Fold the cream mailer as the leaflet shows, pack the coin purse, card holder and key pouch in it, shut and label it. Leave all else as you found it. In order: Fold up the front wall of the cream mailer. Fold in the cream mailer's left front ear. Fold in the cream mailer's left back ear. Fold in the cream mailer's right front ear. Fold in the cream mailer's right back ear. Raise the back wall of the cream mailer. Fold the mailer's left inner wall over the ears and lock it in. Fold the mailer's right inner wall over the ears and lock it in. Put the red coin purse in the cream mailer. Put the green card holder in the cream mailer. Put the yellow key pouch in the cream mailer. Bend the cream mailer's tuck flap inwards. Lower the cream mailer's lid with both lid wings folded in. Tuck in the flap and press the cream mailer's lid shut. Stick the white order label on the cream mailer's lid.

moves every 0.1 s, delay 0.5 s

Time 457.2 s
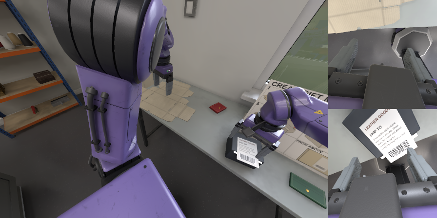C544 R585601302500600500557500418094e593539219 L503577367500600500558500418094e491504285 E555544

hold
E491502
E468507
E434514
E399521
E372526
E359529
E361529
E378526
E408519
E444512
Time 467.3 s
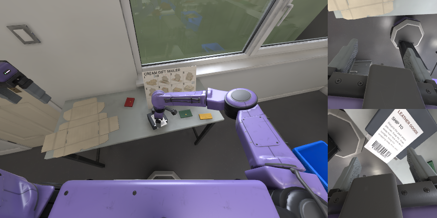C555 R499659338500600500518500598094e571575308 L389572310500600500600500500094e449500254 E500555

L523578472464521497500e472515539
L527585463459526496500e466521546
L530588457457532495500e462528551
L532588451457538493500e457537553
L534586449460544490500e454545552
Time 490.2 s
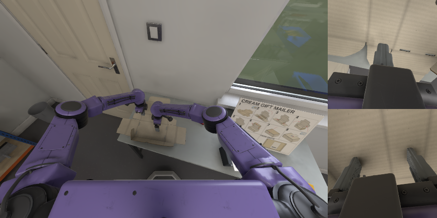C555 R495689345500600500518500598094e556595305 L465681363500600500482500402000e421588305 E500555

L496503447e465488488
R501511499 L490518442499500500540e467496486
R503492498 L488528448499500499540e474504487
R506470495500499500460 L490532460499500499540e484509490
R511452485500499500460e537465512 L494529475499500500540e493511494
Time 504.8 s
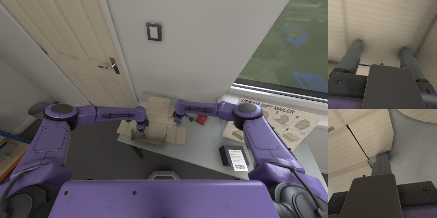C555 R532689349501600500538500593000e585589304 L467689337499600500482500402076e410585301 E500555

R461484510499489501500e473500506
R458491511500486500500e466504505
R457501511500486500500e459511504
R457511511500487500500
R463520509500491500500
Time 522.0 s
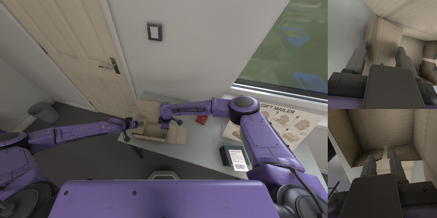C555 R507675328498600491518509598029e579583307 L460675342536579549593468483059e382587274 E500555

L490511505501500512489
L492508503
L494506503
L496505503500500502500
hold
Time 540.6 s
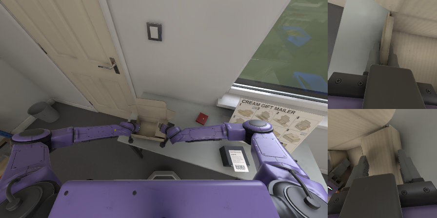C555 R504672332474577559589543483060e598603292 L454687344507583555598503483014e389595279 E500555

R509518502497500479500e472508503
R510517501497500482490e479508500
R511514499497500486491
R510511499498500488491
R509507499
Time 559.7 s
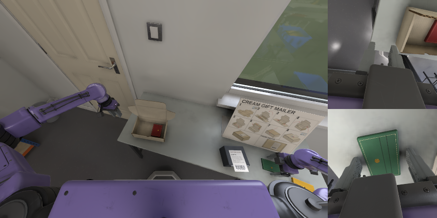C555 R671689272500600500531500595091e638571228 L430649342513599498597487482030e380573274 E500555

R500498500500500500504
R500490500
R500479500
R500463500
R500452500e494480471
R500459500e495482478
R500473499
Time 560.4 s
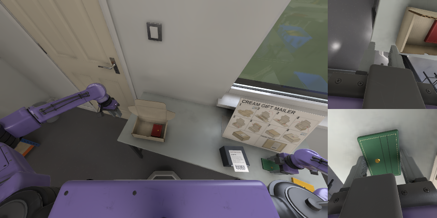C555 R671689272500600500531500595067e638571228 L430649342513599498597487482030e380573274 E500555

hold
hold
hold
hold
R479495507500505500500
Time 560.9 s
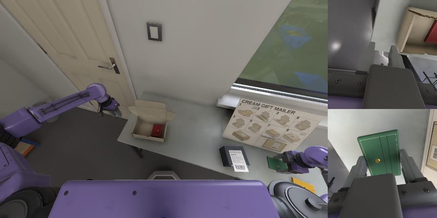C555 R671676272500600500531499595067e636566220 L430649342513599498597487482030e380573274 E500555

R458490514500510500500
R439485520500514500500
R431483522500516500500
R428482522500516500500
R427482523500516500500
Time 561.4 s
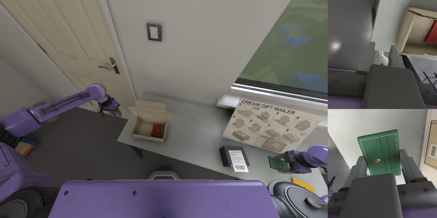C555 R670674272500600500532500595067e636564219 L430649342513599498597487482030e380573274 E500555

R428483523500517500500
R428483523500517501500
R428483523500517501500
R427482522500517501500
R427482522500517500500
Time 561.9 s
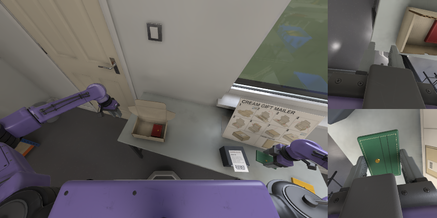C555 R649669279501600500548500588067e635561216 L430649342513599498597487482030e380573274 E500555

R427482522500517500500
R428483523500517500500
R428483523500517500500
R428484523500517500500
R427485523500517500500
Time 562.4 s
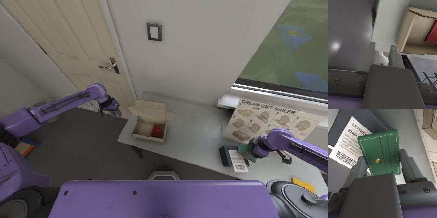C555 R619662289500600500567500574067e636561220 L430649342513599498597487482030e380573274 E500555

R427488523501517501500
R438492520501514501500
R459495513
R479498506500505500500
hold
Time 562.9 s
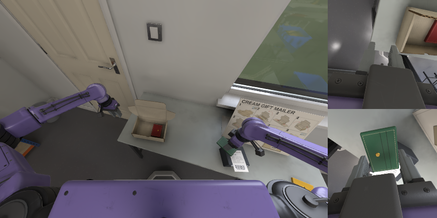C555 R595656297501600500580499560061e638568231 L430649342513599498597487482030e380573274 E500555

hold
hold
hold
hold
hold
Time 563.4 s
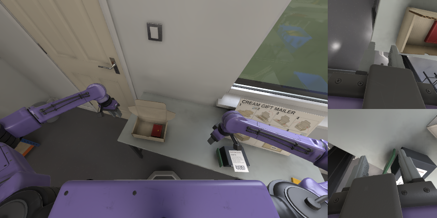C555 R577654303501600500588499548061e637576248 L430650342513599498597487482030e380573273 E500555

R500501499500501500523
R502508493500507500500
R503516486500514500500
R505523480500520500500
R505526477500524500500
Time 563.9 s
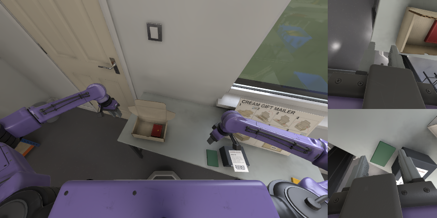C555 R577654303501600500588499547061e637577249 L430649342513599498597487482030e380573274 E500555

R506527476500525500500
R506528476500525501500
R506528476500525501500
R506528476500525501500
R506528475500525500500
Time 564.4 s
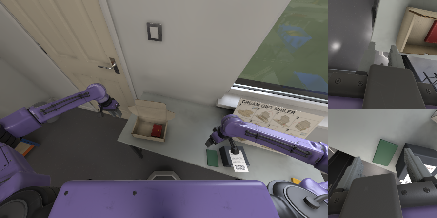C555 R577658299501600500594499535084e637577247 L430649342513599498597487482030e380573274 E500555

R505526477500524500500
R504520482500518500500
hold
hold
hold
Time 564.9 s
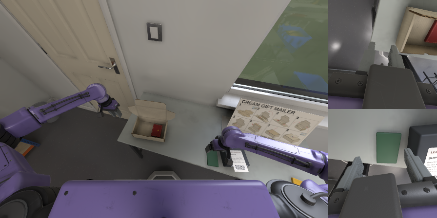C555 R580670289500600500600500500084e638576242 L430649342513599498597487482030e380573274 E500555

hold
hold
R501512500
R502523500
R502533499
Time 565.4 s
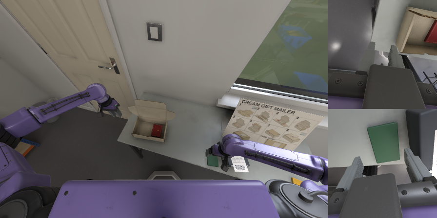C555 R581675285500600500599500484084e638576241 L430649342513599498597487482030e380573274 E500555

R502534499
R501532499
R501527499
R500519500
hold
hold
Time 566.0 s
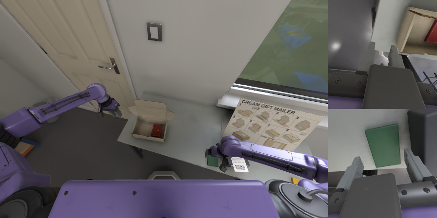C555 R581682285500600500599500484084e637579244 L430649342513599498597487482030e380573274 E500555

hold
hold
R500500500500500500476
hold
hold
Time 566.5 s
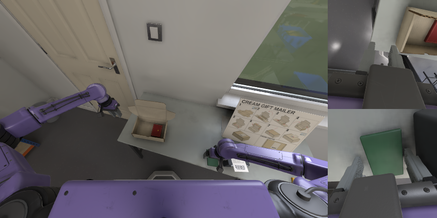C555 R581690285500600500599500484084e636583247 L430649342513599498597487482030e380573274 E500555

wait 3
R500498500500500500504
R500490500
R500479500
R500463500
R500452500
R500459499
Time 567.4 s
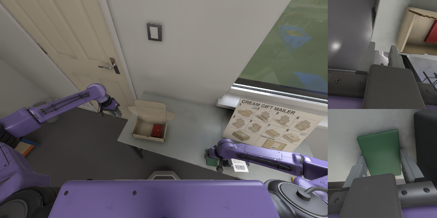C555 R581690285500600500599500484067e636583248 L430649342513599498597487482030e380573274 E500555

R500474499
hold
R500496500
hold
hold
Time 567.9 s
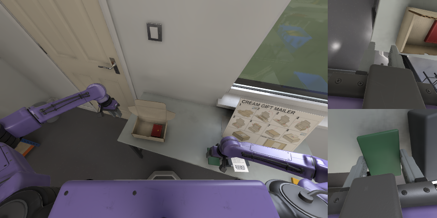C555 R582679285500600500599500484067e637579244 L430649342513599498597487482030e380573274 E500555

R479496510
R459493521e492525537
R441490530
R433489535
R429489536
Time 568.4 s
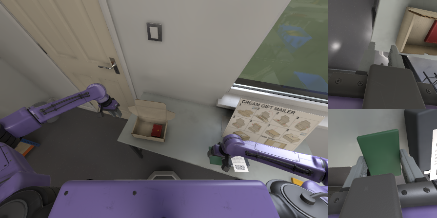C555 R581675284500600500599500484067e638576240 L430649342513599498597487482030e380573274 E500555

R429488536e463534567
R429488535e457530565
R429488535501501500500e452525562
R429488535e447520559
R428487535e443515555
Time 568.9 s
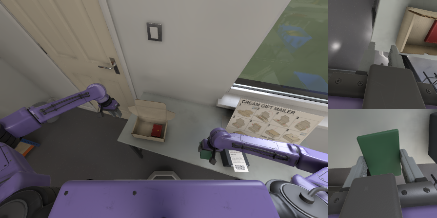C555 R563672294500600499599500484067e632587258 L430650342513599498597487482030e380573274 E500555

R428488535e439511550
R429487535e437507545
R429487535e435504540
R429488535e433501535
R429488535e431500529
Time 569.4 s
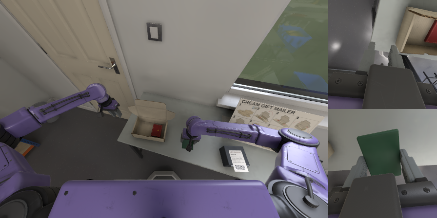C555 R539668306500600500599499483067e619595278 L430649342513599498597487482030e380573274 E500555

R431491534e430499523
R438503533501501501500e435504514
R450521529e442511505
R467543521e456520496
R483559513e469526490
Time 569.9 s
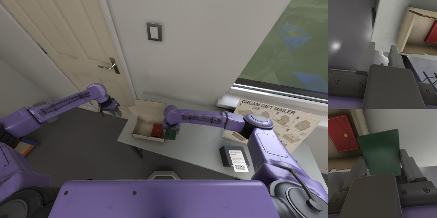C555 R513664320501600500599499483067e595598296 L430649342513599498597487482030e380573274 E500555

R494560507e480526488
R500552503e488522489
R502535501
R502520500500500500512
hold
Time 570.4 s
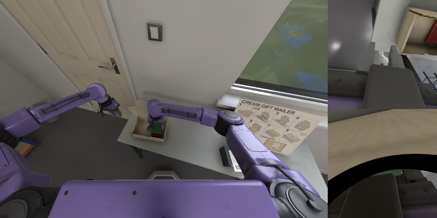C555 R493669331501600499598499482067e571600301 L430650342513599498597487482030e381573274 E500555

hold
hold
hold
hold
R501477500
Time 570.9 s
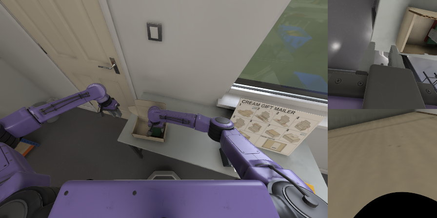C555 R492684332500600500598500482079e565607298 L430649342513599498597487482030e380573274 E500555

R502455499500499500494e514483509
R507436497e522475512
R516434493500497500500e530474511
R533449486500494500500e544478505
R550468479500491500500e558486496
R564485474500489500500e568492487
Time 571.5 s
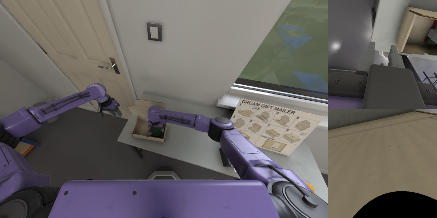C555 R492683332500600500598500482077e565607298 L430649342513599498597487482030e380573274 E500555

R571495471499487500500e572494479
R574499470499487499500e571495472
R574500469499487499500e570493466
R574501469499487499500e567492460
R574501469499487499500e565489455
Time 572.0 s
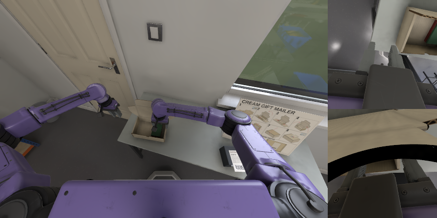C555 R501663328500600501599501488073e578599301 L430650342513599498597487482030e381573274 E500555

R574501469499486499500e562485450
R574501469499486499500e559483444
R574500469499486499500
R574500469500487499500
R574500470500487499500
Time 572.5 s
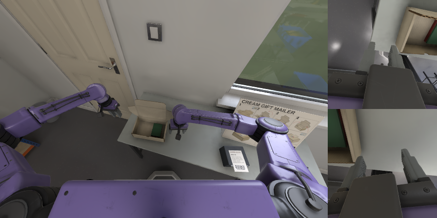C555 R528662317499600501600501505073e604597291 L430649342513599498597487482030e380573274 E500555

R574501470500487500500
R573501470499487500500
R573500470499487500500
R573500470499487499500
R573501470500487499500
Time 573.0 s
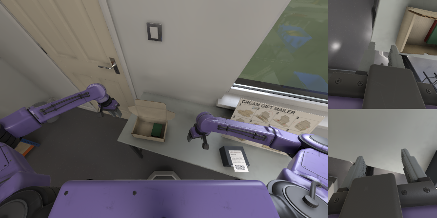C555 R555662306500600500598500522073e626590270 L430649342513599498597487482030e380573274 E500555

R573502470500487499500e501459437
R573504470500487500500e496460443
R573505470500487500500
R573506471500486500500
R573507471500486499500
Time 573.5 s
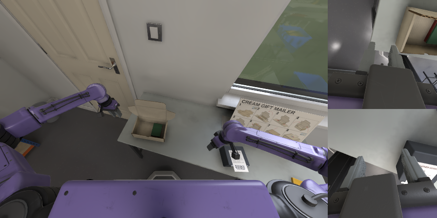C555 R585663294500600500592500540073e638573239 L430649342513599498597487482030e380573274 E500555

R573508471500486499500
R573508470500487499500
R573508470500487500500
R573508470500487500500
R573508471500487500500
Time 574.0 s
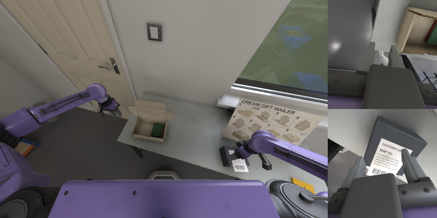C555 R612665283499600500584501555073e636560220 L430649342513599498597487482030e380573274 E500555

R573508471500486499500
R573508471500486499500
R572508470500486499500
R572508470500487500500
R572508470500487500500
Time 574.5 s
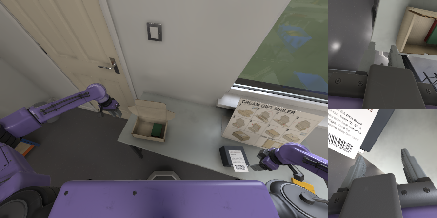C555 R636668273499600500575501567073e633556212 L430649342513599498597487482030e380573274 E500555

R573508471500487500500
R573508471501486499500
R573508471500486499500
R572508471500486499500
R568508472500487499500
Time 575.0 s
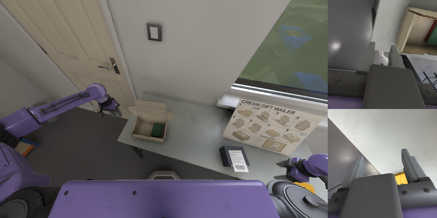C555 R663671262499600500562501578073e632558209 L430649342513599498597487482030e380573274 E500555

R552505480500490499500
hold
hold
hold
hold
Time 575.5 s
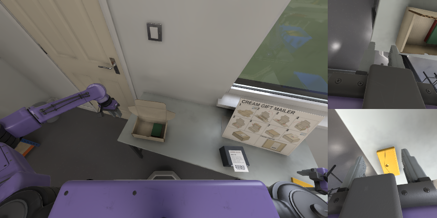C555 R690674250499600500548501588073e635567214 L430649342513599498597487482030e380573274 E500555

hold
R501514500
R501528500e504510530
R502537499500501501500e503516551
R504535499500501500500e502517561
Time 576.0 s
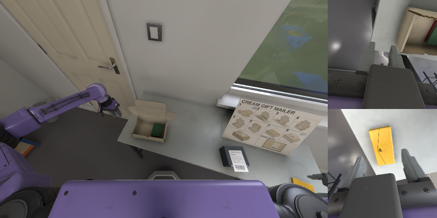C555 R701675246500600500542500591073e637573221 L430649342513599498597487482030e380573274 E500555

R507528500e497522562
R507520501500500498500e495522548
R505513502
hold
hold
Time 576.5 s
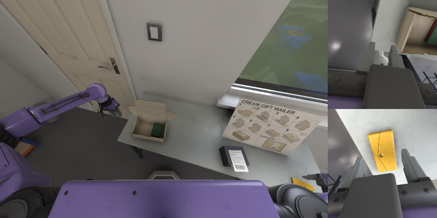C555 R700683246498600500542501591073e637575227 L430649342513599498597487482030e380573274 E500555

R500501500
R499500500500500499469
R499500500
hold
R500500500500500500500
